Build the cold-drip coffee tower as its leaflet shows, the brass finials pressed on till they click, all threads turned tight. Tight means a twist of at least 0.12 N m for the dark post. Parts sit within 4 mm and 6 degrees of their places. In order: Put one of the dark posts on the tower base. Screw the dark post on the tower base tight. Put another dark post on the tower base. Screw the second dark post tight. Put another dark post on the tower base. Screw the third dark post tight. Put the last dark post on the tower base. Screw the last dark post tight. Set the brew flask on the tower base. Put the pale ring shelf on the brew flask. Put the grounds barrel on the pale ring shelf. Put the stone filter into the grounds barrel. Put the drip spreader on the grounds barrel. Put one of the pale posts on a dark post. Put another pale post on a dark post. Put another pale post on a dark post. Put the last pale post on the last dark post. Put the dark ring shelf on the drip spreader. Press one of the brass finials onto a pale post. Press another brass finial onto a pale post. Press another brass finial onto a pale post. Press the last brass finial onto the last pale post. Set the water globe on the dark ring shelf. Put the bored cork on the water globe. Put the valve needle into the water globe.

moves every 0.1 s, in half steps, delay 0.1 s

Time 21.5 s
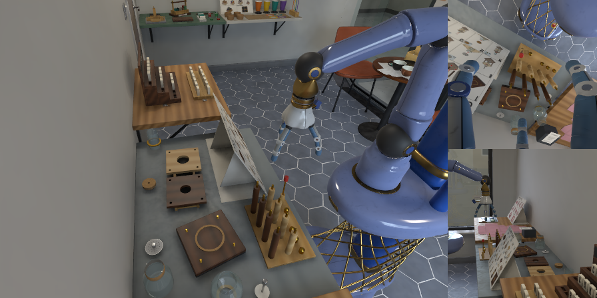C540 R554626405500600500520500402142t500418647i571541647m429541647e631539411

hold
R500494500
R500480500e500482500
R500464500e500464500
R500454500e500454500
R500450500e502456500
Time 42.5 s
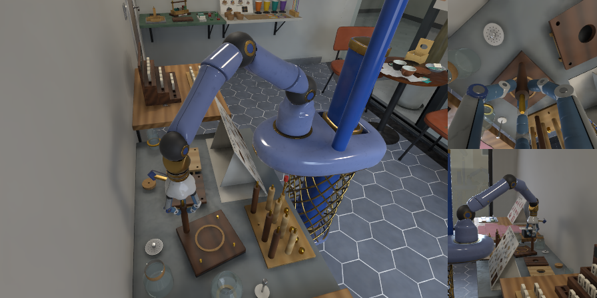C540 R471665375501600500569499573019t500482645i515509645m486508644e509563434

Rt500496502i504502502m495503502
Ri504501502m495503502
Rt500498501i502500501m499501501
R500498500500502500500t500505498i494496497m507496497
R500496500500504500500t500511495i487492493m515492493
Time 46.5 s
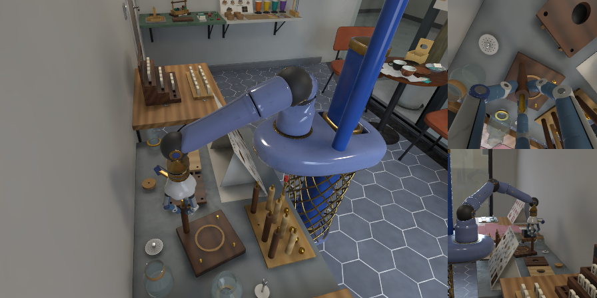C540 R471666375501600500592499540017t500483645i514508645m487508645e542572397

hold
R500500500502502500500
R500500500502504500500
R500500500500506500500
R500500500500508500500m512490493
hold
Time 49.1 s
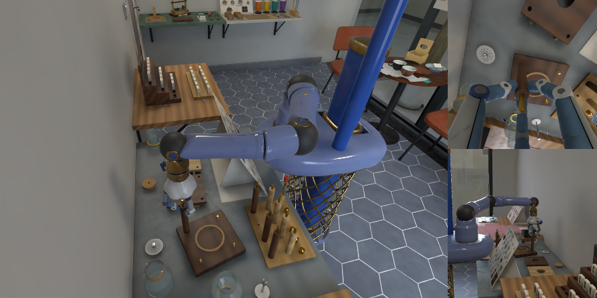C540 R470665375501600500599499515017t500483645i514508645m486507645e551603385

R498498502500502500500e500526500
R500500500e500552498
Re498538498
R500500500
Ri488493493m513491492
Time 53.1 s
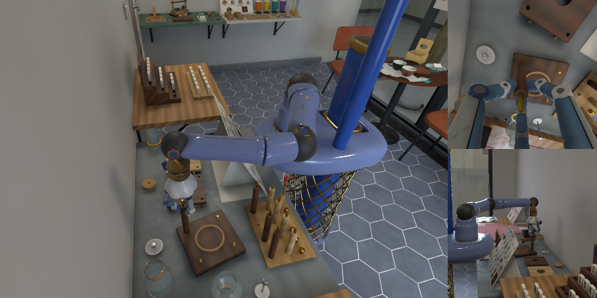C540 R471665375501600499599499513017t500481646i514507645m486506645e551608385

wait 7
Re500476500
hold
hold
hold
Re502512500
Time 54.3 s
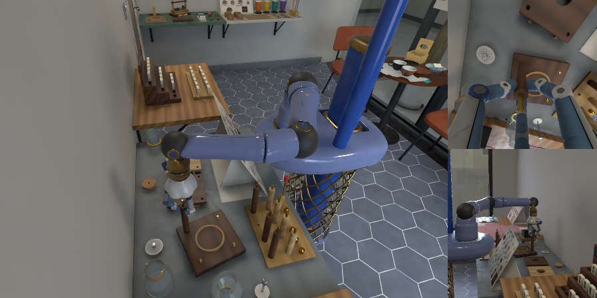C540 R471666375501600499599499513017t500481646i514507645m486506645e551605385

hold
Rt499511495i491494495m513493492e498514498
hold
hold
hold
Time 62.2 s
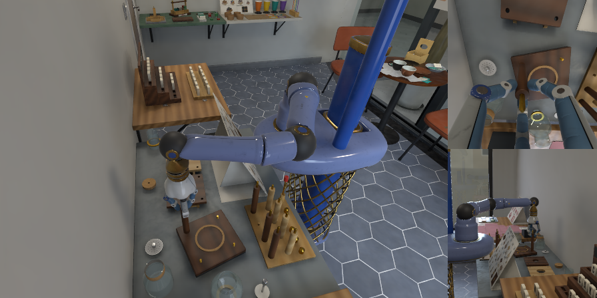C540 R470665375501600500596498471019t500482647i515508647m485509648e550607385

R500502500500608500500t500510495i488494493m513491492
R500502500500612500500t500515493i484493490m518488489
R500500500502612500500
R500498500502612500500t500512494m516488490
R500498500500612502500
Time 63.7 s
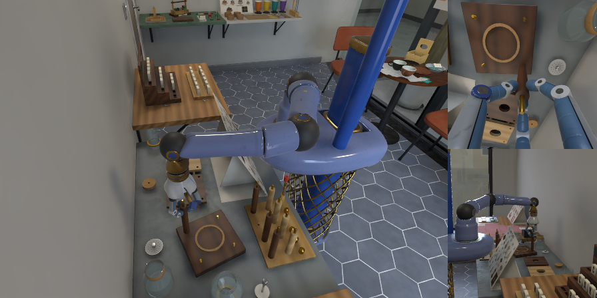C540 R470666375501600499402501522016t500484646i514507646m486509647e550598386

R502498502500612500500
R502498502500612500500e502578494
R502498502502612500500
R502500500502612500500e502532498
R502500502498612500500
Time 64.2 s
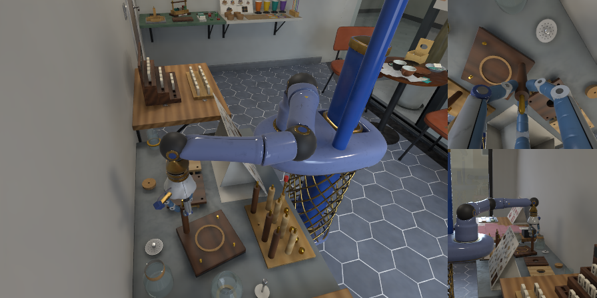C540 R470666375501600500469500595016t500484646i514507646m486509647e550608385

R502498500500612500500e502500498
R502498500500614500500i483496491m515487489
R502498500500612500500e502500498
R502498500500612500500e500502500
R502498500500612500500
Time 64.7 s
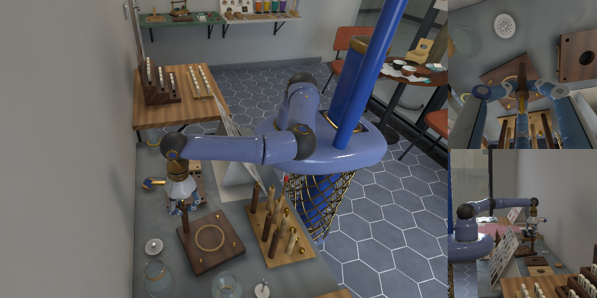C540 R470666375501600499567500575016t500484646i513508646m486508646e550607385

R502498500500604500500
R502498500500566500500
R500498498500524500500e498510500
hold
R500498498500500500500
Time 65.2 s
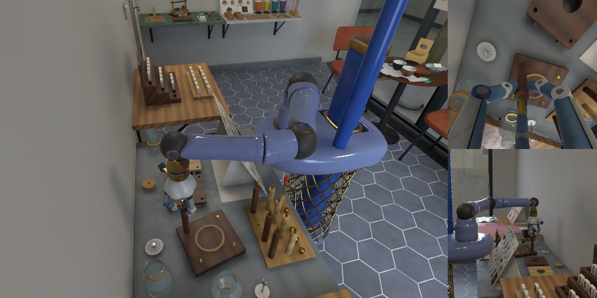C540 R470666375501600499597499523016t500484646i513508646m485508646e551607385

hold
Rt500509496i488496494m512490493
R502498498502496498500t500503499i496499498m504497498
R502498498502492498500t500499500i501500500m499500500
R502496498500488500500t500499500i501501500m499501500
R502496498500478500500t500498500i501501500m499501500
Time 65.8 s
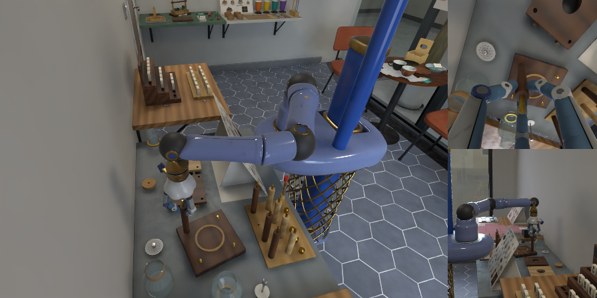C540 R470666375502600500596498526019t500482646i514509646m484509647e550607385

R502498498500442498500t500498500i501501500m498501500e498500500
R500500500500402498500t500497499i502502499m497502500
R498500500498384500500i502501499e502502498
R500498500498380500500i502501499e500506498
R500498500498380498500i501500500
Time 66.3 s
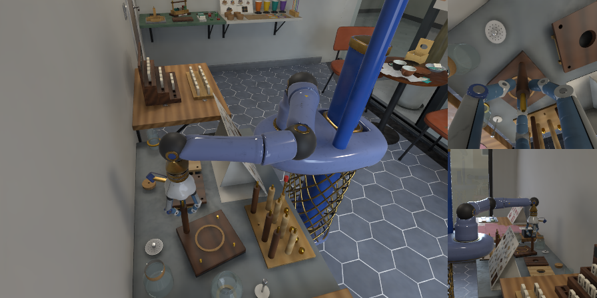C540 R470666375501600500554499584026t500479646i517511646m481510647e550607385

R500500502498378498500i501500501e500500500
R500500502498380500500t500499501i502500501m499501500
R500500500500380500500e502504498
R500498500500380498500e498504500
R500500500500378498500e500506502
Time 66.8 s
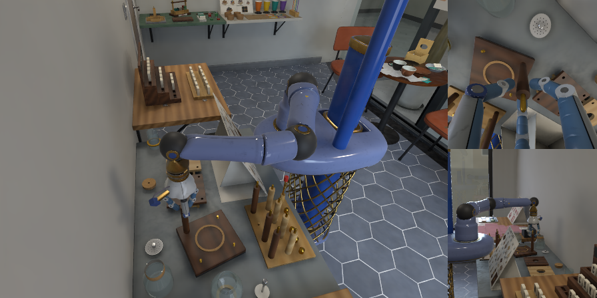C540 R470665375501600500448501586029t500477647i519511646m480511647e550607385

R500500500498380498500
R500500500498380498500e500500500
R500500502498380500500e500504498
R500500502500380500500e498508500
R500498500500380500500
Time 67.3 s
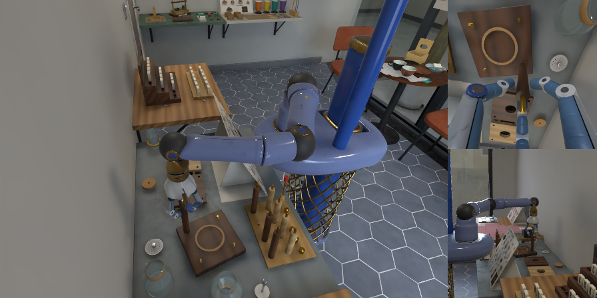C540 R470666375501600499400501491030t500477647i519511646m480512647e550608385

R500500500500380498500e496500500
R500500500500380498500
R500498500498380498500
R500498500498380498500
R500500500500380500500
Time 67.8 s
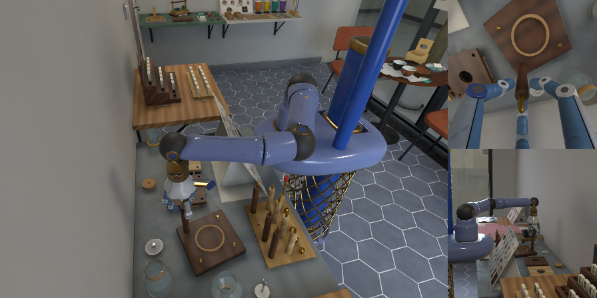C540 R470665375502600499463500407030t500477647i519511646m480512647e550606385

R500500500500378500500
R500500500498380500500m501500500
R500500502498380500500t500504498i496498498m505497498
R502498500500380500500t500501500i499500500m501499500
R502498500500380500500t500503499i496498499m504497499
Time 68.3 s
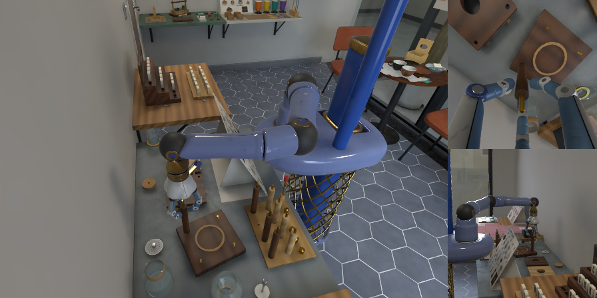C540 R470666375502600499567498426026t500479646i518510646m482511646e550601385

R500500500500388500500t500505498i493496497m507496497
R500500500500428500500t500499501i501500501m499501501
R500498500500472500500t500498501m497502501
Ri504502502
hold
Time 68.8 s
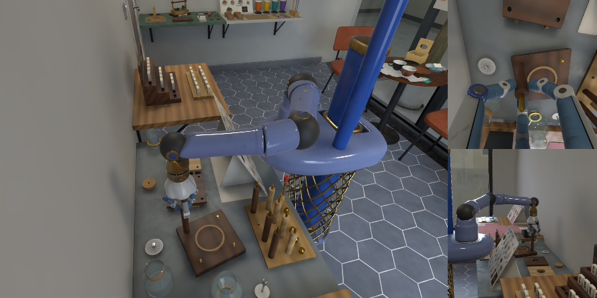C540 R471666375502600500598498482025t500479646i517510646m483510646e550598386

hold
hold
hold
R498500500
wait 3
R500500502500502500500t500505500i495497500m504498500
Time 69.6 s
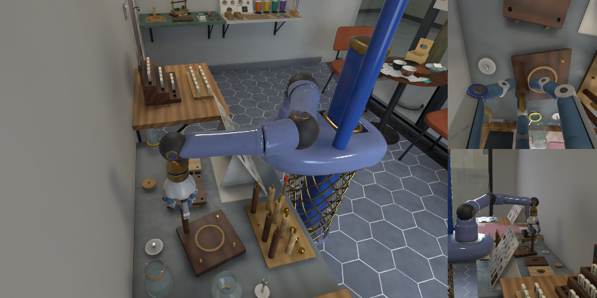C540 R470666375502600500598498482027t500479647i519511647m481511647e550598386

R498500502500504500500
R498500502500508500500t500505500m504498500
R500500500500516500500t500505500m504497500
R500500500500554500500t500504498i494496497m505497498
R500502500500594500500t500512494i483490490m515491491e500512498
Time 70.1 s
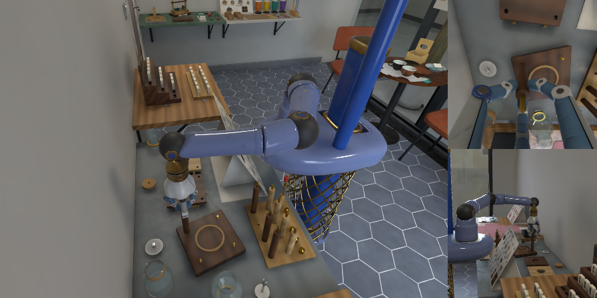C540 R470666375502600500593498463019t500483647i516508647m485509647e550597386

R500502500500612500500t500519489i474486483m523486484
R500500500502616502500t500521488i471485480m526484481e500512498
R500500502502618502500t500521488m525485482
R500500500500620500500e502508500
R500500500500618500500
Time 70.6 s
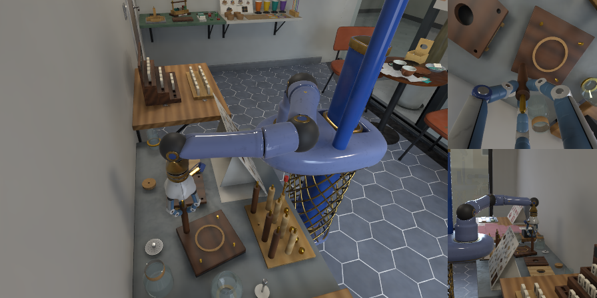C540 R470666375501600500512499401016t500485646i514507646m487508646e550600386

R500500500500618500500e502506500
R500500500500618500500
R500500500500618500500e502506500
R500500500502618500500e502510500
R500500500502618500500
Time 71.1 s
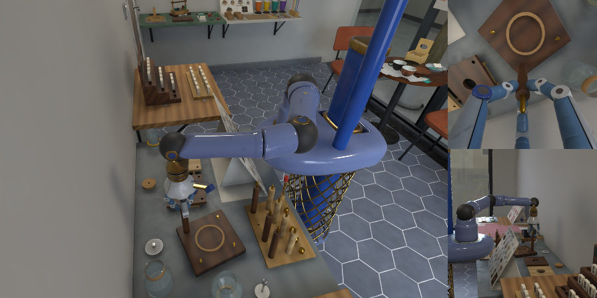C540 R470666375502600500418501443016t500485646i514508646m486508646e550602385

R500500500500618500500e502504500
R500498500500618502500
R500500500502618502500e500510498
R500500500502616500500
R500500500500618500500e500504500
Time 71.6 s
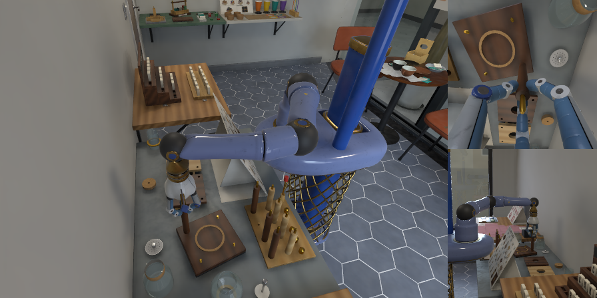C540 R470666375502600500411501546016t500485646i514508646m486508646e550603385

R500498500500618502500
R500498500502618500500e498506500
R500498500500618500500
R500498500500618502500e498506498
R500498500502618502500
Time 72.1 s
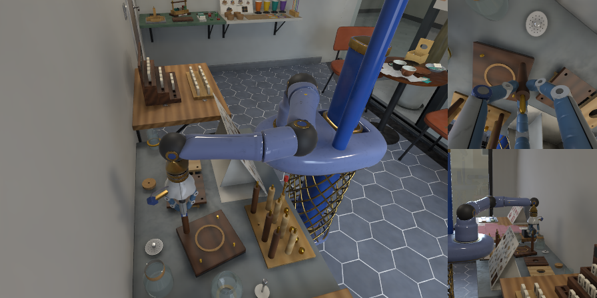C540 R470666375501600499500501600016t500485646i514508646m486508646e550604385

R500500502502618500500e496504500
R500498502500614500500
R500498500500590500500e498506500
R500498500500566500500
R500498502500554500500
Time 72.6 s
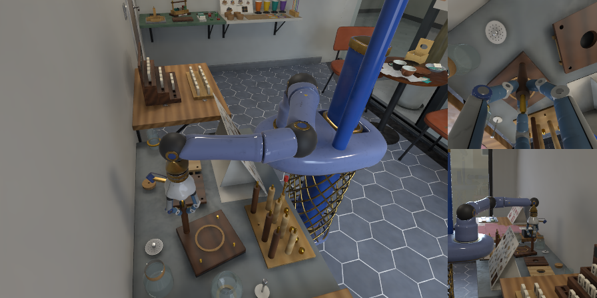C540 R470666375501600499578499563016t500485646i514508646m486508646e550605385

R500498502500552500500
R500498500502552500500t500515492i478490487m519489488e498504500
R500498500502548500500
R500498502500530500500t500514493i479491488m518490489
hold
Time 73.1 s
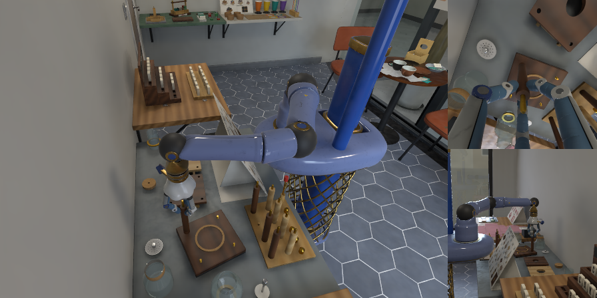C540 R470666375502600500597499525016t500484646i514508646m486508646e550605385

hold
R502500500500496500500t500511494i484493491m514492492
R502500500500492500500t500504499i494497498m505497498
R502500500500488500500t500499500i501500500m499500500
R502500500500480500500t500499500i501501500m499501500
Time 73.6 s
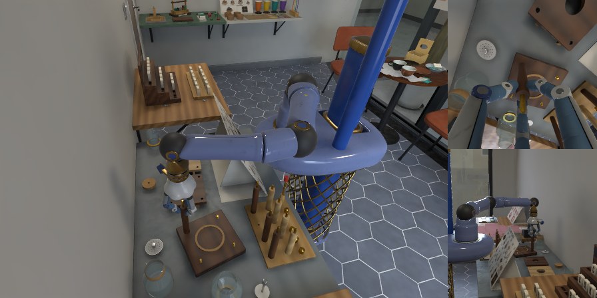C540 R470666375501600500595499530018t500483647i515508647m485508646e550604385

R502502500500450500500t500499500i502501500m499502500e504502500
R502502500500416500500t500498500m499502500e504502500
R502500498500398498500t500496500i504502500m497503500e498502500
R502498500498396498500t500498499i502501500m498501500
R500500500498396500500e502496500
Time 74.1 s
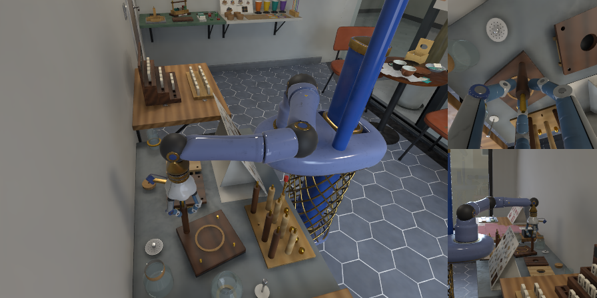C540 R471666375502600500551499586026t500479647i518510647m482511646e550604385

R500500500498398500500e502500500
R500498500500396500500e500500500
R498498502500404500500
R500500500500440500500t500500501e500500500
R500498500500478500500m499500500
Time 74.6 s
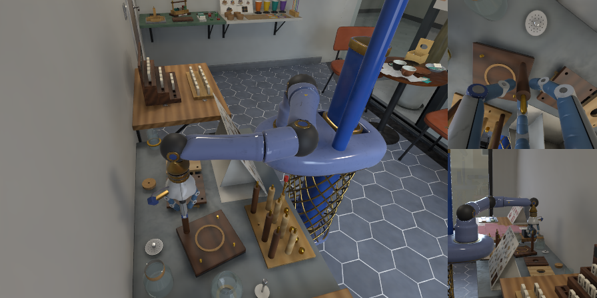C540 R470666375501600500472501596026t500479646i518510647m482510646e551604385

hold
hold
R498498502498502500500t500503500i497498500m502499500
R498496502498504500500t500506500i495497500m504498500
R498498502500506500500
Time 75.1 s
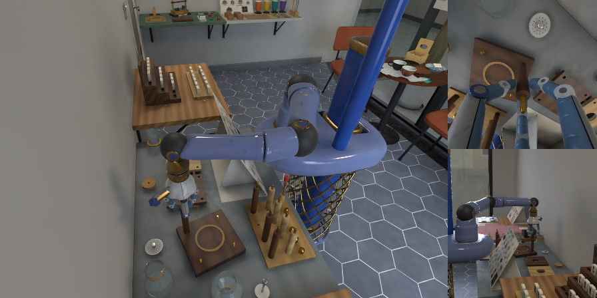C540 R470666375501600499471501596022t500482647i517509647m483510646e551603385

R498500500500508500500t500506500i495497500m504498500
R500500500500508500500t500500499i499500499m504498500
R500500500500510500500t500506497i492496496m506496497
R500500502500524500500t500515492i482490489m516490490
R500500500500542500500t500523487i473485481m524485482e504504500
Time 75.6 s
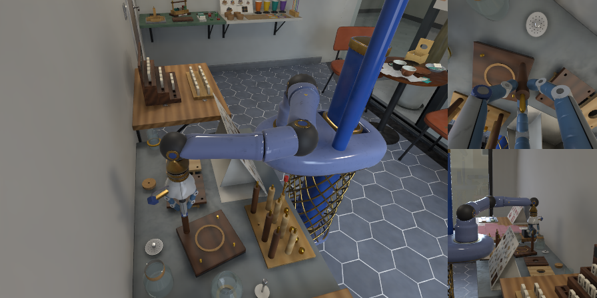C540 R470666375501600499483501598017t500484647i515508647m486509646e551603385

R500500500500550500500t500521489i475487484m522487485
R500498500500552500500i474487483m521486485
R500498502500552500500i473488483m521484485e502502500
R500498502500552500500t500521488i471488481m521483483
R498500502500552500500t500522488i469488480m522481483
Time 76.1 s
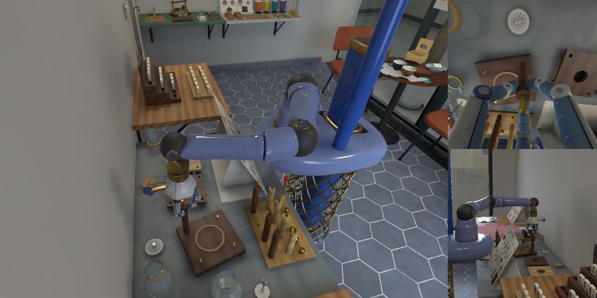C540 R470666375501600499529501596016t500485646i516505646m489510645e551604385

R498500502500550500500i469489480m521481483e500506500
R500498502502538500500m520480483
R498500502502526500500i468491480m519479483
R500500502500494500500
hold
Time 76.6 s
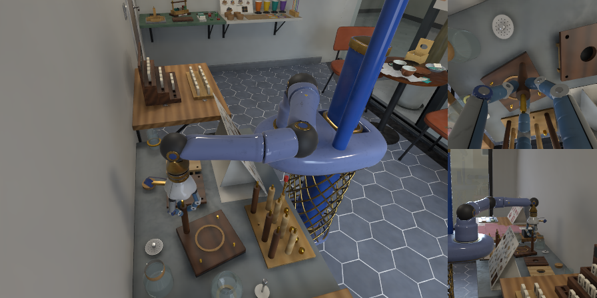C540 R470666375501600499552500585016t500485646i516505646m489511645e551604385

Ri467492480m519478483
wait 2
Rt501516492i476493487m515485489
R500498500500498500500t500505498i493498497m504495497
Rt500499500i501500500m499500500
R500494500t500499500i501501500m499500500
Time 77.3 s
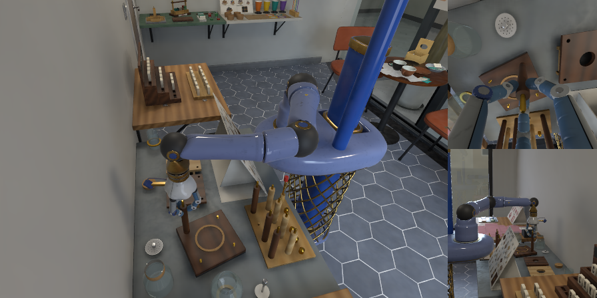C540 R470666375501600499548500588018t500484647i517506647m487511646e551604385

R500478500500502500500t500498500i501501500m499501500
R500460500500504500500t500498499i501501499m499501499e502482502
R502448500t500494499i504504499m495502499e500478502
R502444500i504505500m493501500e496478502
R506442500500494500500t500496500i503504500m494500501
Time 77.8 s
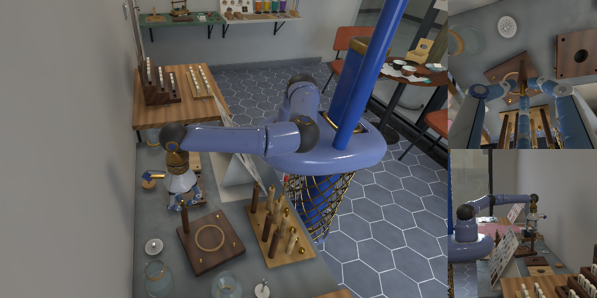C540 R470656375501600499550501587028t500478646i520509646m483513645e551599385

R512444499500490500500i501503500
R510464499e507444508
R502488502e501424516
R498498502e496418522
R498498502500500500500e490422527
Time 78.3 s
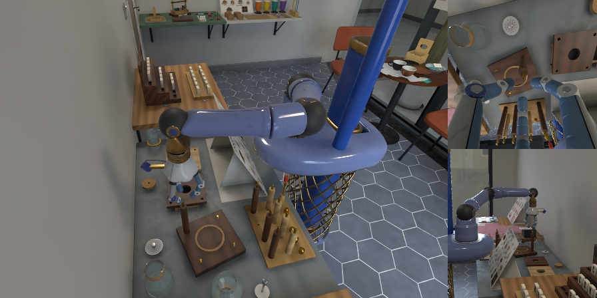C540 R472649375501600499546500589032t500476646i521512646m480512646e552584388

Re486426531
Re483430535
Re479434540
R514498499500488500500t500498500i500501500m499500500e489434541
R550496496500456500500e523434534
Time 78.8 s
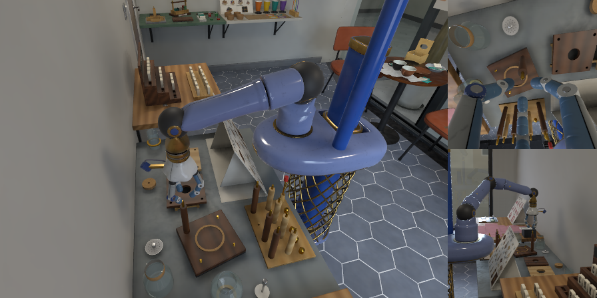C540 R473649375501600499543500590032t500476646i521512646m480512646e548565398

R584496494500428502500e554438528
R602498494500416502500e566442527
R604500494500414500500e562448529
R602502494500414498500e557452532
R604504494502414500500
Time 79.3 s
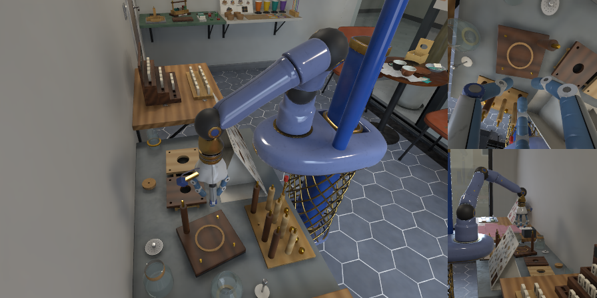C540 R498649373501600498471502596034t500475646i521513646m479512646e563550406

R602502494502414500500
R602502494500414500500
R602502494500414498500
R602504494502416500500
R598504494502420500500
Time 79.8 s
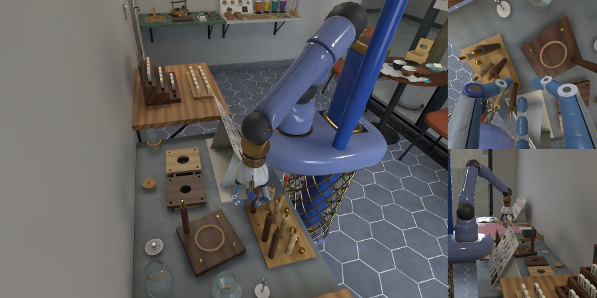C540 R526649371500600499411501545034t500475646i521513646m479512646e573539417

R584510496502430500500
R554524498500454498500
R526530498500478498500
R508518499
hold
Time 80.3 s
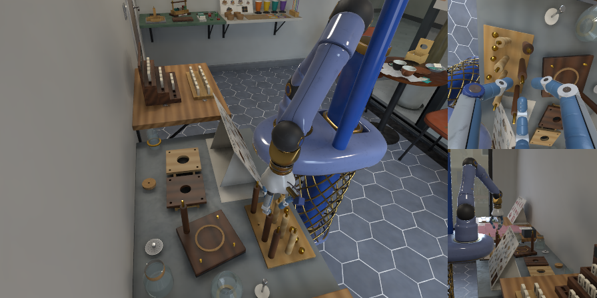C540 R538654370501600499400501510034t500475646i521513646m479512646e576538419

hold
hold
R498520500
R498540502
R498552502e501526466
